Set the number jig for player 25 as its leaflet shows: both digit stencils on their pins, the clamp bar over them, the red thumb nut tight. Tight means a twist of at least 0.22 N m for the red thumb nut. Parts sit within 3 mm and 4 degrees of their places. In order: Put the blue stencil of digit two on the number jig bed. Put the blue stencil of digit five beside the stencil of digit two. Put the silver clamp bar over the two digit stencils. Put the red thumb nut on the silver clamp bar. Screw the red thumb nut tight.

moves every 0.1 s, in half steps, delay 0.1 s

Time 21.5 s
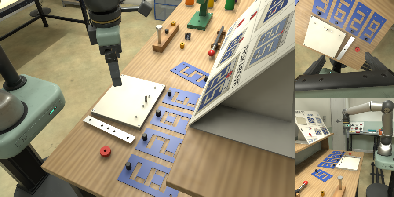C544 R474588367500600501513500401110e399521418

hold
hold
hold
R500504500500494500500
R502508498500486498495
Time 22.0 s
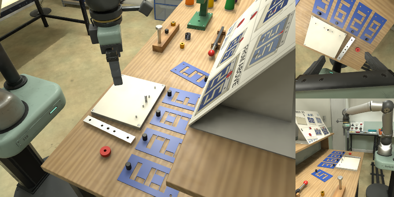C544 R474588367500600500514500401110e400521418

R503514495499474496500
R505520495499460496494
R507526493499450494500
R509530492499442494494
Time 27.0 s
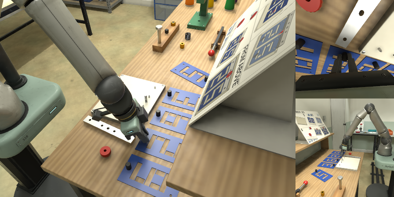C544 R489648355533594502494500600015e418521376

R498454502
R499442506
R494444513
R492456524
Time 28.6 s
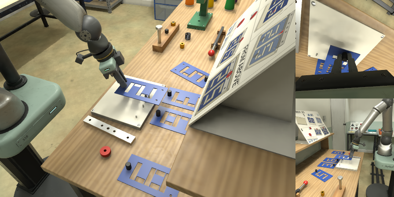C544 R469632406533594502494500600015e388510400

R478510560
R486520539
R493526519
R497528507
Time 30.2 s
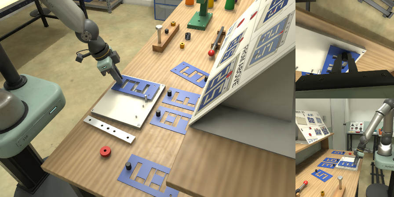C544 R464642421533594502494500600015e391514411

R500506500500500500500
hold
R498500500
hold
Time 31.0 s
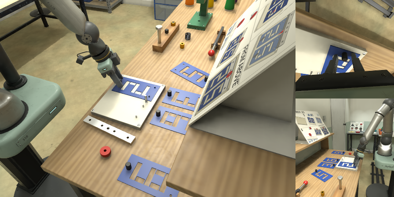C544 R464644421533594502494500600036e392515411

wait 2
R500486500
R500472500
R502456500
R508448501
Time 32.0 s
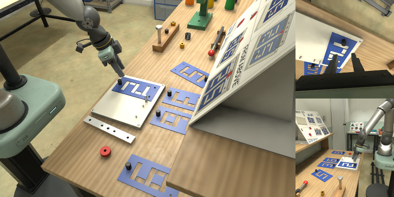C544 R470630421533594503492500600036e388512407

R590498503500492498500
R601500508500492498500
R606500505500492498500
R606500505502490498500
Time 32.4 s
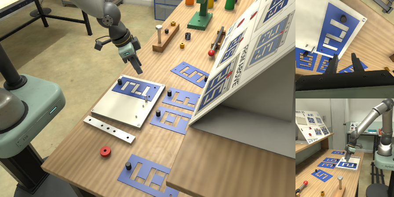C544 R490630422534594504487500599036e402519412

R604500505502490498500
R606500505502492498500
R607500507502492498500
R606500505500492498500e570556507
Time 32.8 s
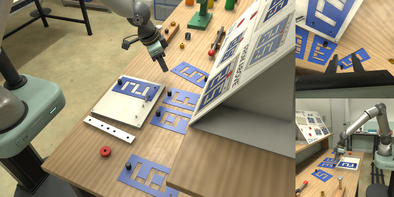C544 R510630423534594507480500598036e414526413

R598502506499492496500e566558505
R590506507501492496500e561558498
R582516503502492498500
R570526505500494498500
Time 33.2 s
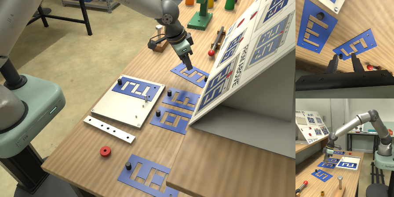C544 R532630425535593509475500597036e429539413

R549526504500496498500
R529520503
R514510500
R504504499502500498500
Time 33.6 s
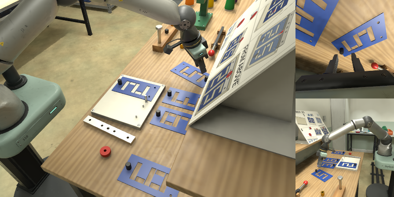C544 R544636425535593510471500596036e439551412

hold
hold
R506508501
R512516500
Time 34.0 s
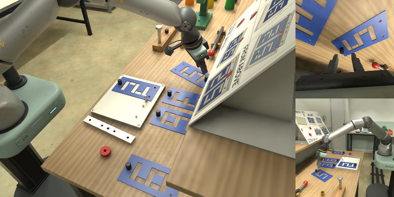C544 R545636425536593511471500596036e439551412

R520528497
R526534496
R522540496
R512536498
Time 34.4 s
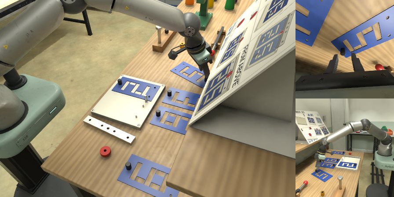C544 R549643425535593511471500596036e444558411

R504526499
R502518500
R500510500
hold
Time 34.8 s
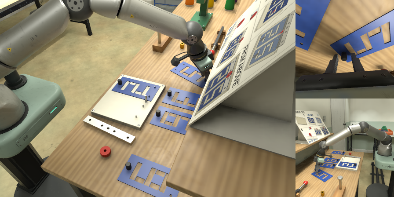C544 R550648425536593511471500596036e445561411

hold
hold
R500500500500500500464
hold
hold
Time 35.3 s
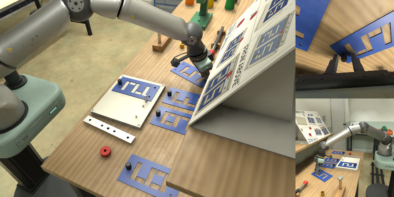C544 R550648425536593511471500596015e445561411

hold
R498494500
R492482501
R482462503
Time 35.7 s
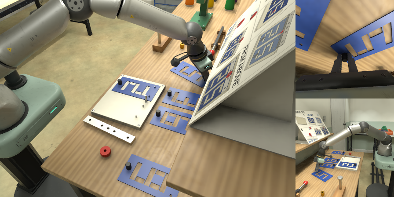C544 R549647425536593511471500596015e444559411

R472440505
R466436504500506502500
R463446498500512502500
R463464494500518500500
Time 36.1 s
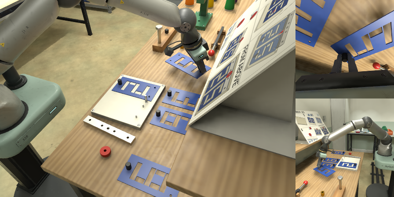C544 R542634425536593509475500597015e437548412

R464480490500524500500
R461492486500534500500e463480536
R452498481500544502500
R444498479498552500500
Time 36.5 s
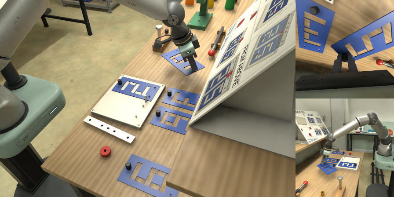C544 R533632422537593500501499600015e428542419

R437500474498558500500
R431500475500560500500
R431498473500562502500
R431500473500562502500
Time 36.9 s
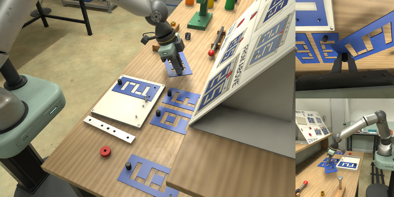C544 R520632417535593486539499592015e419540428

R431500473498562500500
R429500475498562500500e460516551
R427500476500562502500e463518547
R427502476500562502500e468516538
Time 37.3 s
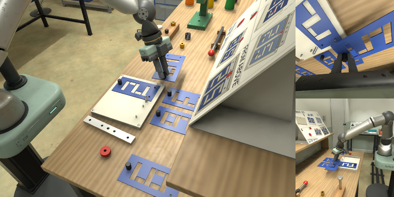C544 R505632411524593471577500563015e410541438

R427500476500562500500
R427500477500562500500
R427500477500562502500
R427502477498560502500
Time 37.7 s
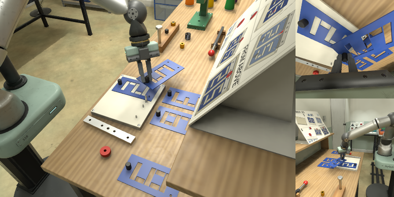C544 R487632405506593464599500515015e401544446

R428502479498560502500
R428500479500562500500e485512517
R428500479500562500500e485512517
R428500481500562500500e488508512
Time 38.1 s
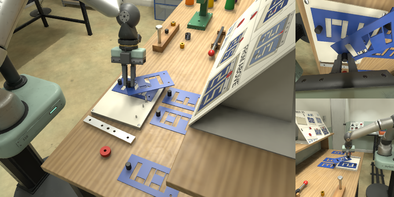C544 R470632400488593465595500468015e397547450

R428500483500560502500e489504508
R434498482500556502500e491502506
R443498485500548500500
R456506489500538500500
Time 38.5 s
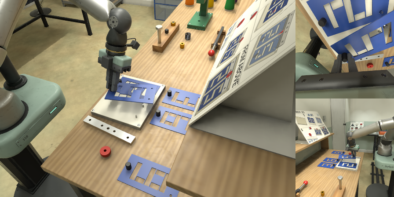C544 R457632397475593472575500434015e396547451

R470516493500528500500
R483524495500516500500
R492528499500506500500
R496524501
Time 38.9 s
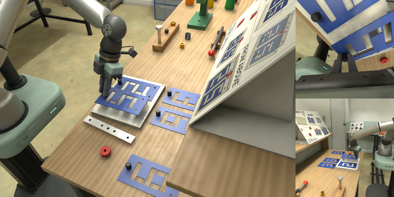C544 R451636395471593477562500422015e396548452

hold
hold
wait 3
R502500500
hold
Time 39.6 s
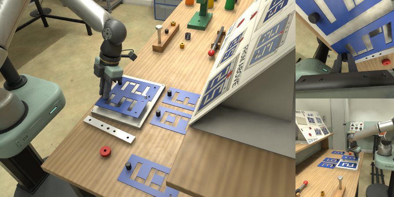C544 R451638395471593477562500422015e397550453

hold
hold
R501504504
R501512506500502500500
R501514504
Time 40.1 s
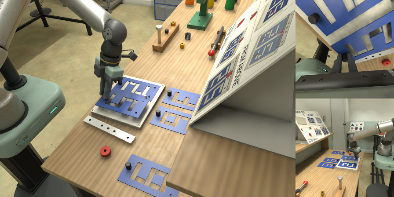C544 R451639396470593477562501422015e397550453

R500514502
R498512500
R500512500
R500512500
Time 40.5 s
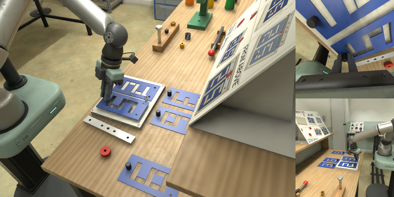C544 R451642396470593477561501421015e398551453

R500512500
R500508500
hold
hold
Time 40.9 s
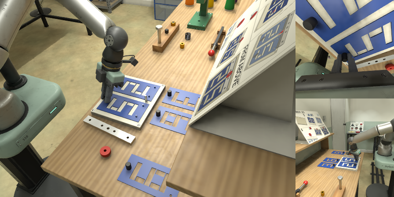C544 R451644396470593477561500421015e399553454

R500500502500500500521
hold
hold
hold
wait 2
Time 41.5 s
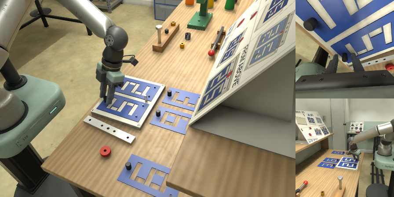C544 R451644396470593477561500421036e399553454

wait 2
R500488500
R500472498
R499456496500496500500e483482495
R501448496502492500500e480474491
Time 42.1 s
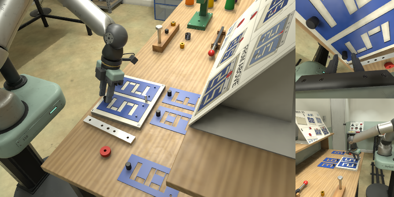C544 R451641396470593477561500421036e398551453

R501460494506486499500e484470486
R502478488508478499500
R501492482510468498500
R502498477512458498500
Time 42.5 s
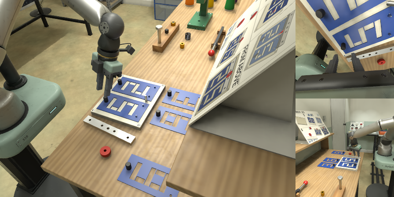C544 R451633394474594478570503428036e394545450

R503500471512448498500
R505500469513442496500
R505500469513440496500
R505500467509440494500
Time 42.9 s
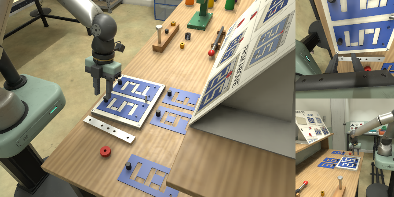C544 R452632389484597479592506460036e392534442

R505500469507438495500
R505500469505438495503
R507500466503438493500
R505500467501438494500
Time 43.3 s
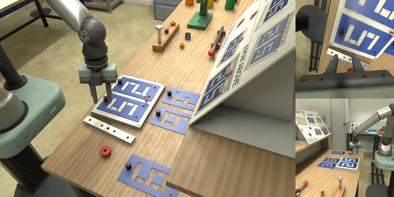C544 R454633380499598481599503513039e389520424

R505500467499438494500
R505502469497438494500
R505510469495440493500
R505516469495442493500
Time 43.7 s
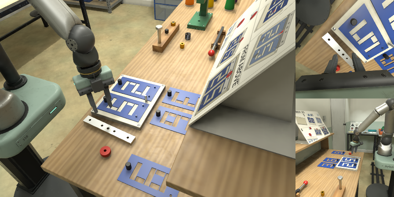C544 R455633374511598483585500553039e388514412

R503516471493448495500
R502512477493456495500
R502508486495470495500
R502506489497484496500
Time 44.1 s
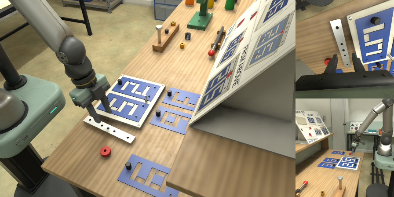C544 R456636368523596485555500583039e389510397

R501504496498492500500
hold
hold
R502514500
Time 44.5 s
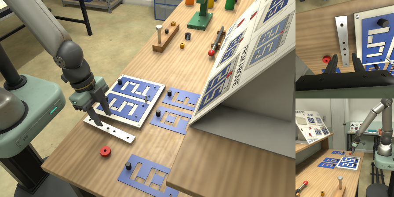C544 R456637367524596485551500586039e389510396

R506530497
R508542497
R506546497
R502540498
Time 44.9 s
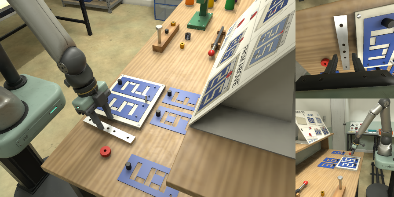C544 R457643366524596485551501586039e396512396

R500528498
R500514500
hold
hold
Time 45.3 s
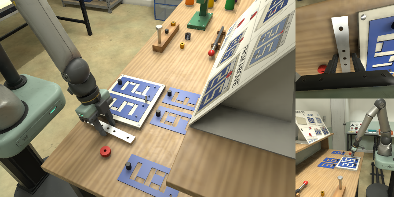C544 R457649366524596485551501586039e403514394

R500500500502500500461
hold
hold
hold
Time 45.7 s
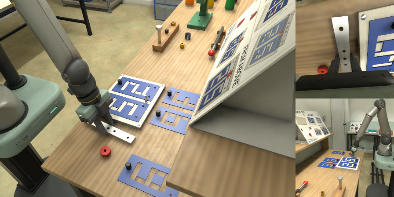C544 R457649366524596486551500586027e403514393

R500498500
R500486500
R502470500
R502448502500498498500
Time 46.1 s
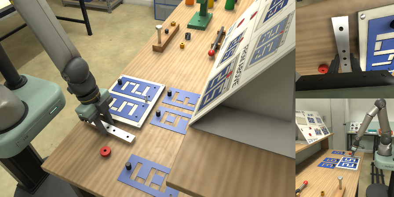C544 R457647366524596486551500586028e402514393

R503432504498496498500e433482521
R505436505498492500500e441484512
R511452508500486500500e458488493
R516470510500480500500e479492483
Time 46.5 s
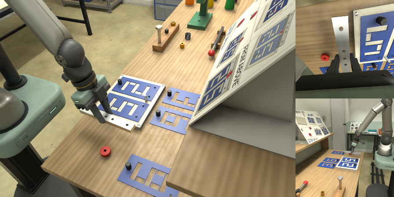C544 R458634367525596487547500589028e389510396

R519484517500474500500
R526494522500464500500
R533498527500454500500
R538498532500446500500
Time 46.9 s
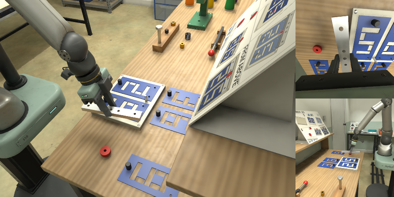C544 R463631371528596493524500597028e387508392

R542498536500442500500
R540498536500440500500
R540500536500438500500
R540500536502438500500
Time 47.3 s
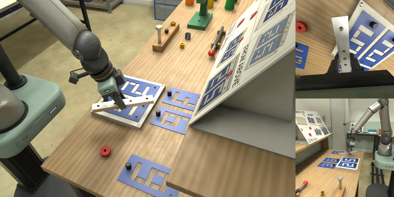C544 R472631379527596506479500598028e393510389

R540498536502440500500
R538498534500440498500e536516500
R538498534500440498500
R538498534500442500500
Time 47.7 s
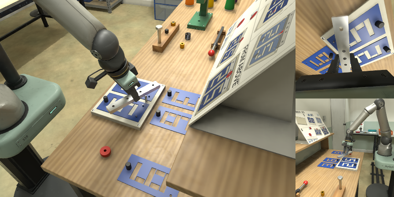C544 R482631388521596519433500574028e404514388

R533500529500444500500
R527502526500454500500
R521504519502468500500
R512512512502480498500
